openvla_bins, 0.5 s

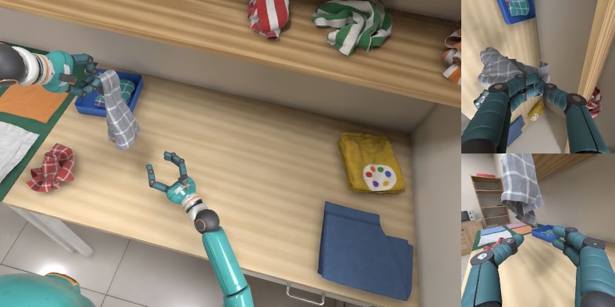R -218 29 985, -64 -71 29, 75 -51 41, 46, tips 0 -32 145, 12 31 147, -12 31 147. L -336 -188 789, 30 -13 95, 38 -89 -24, 0, tips 0 4 142, 12 -7 144, -12 -6 144. Base. Camera 1842, 6 -53 -84

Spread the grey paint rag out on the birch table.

108 109 129 156 99 123 89 128 128 128 128 128 128 128 127 128 135 121 90 127 150 163 0 128 128 128 128 128 128 128 128 128 128 128 128
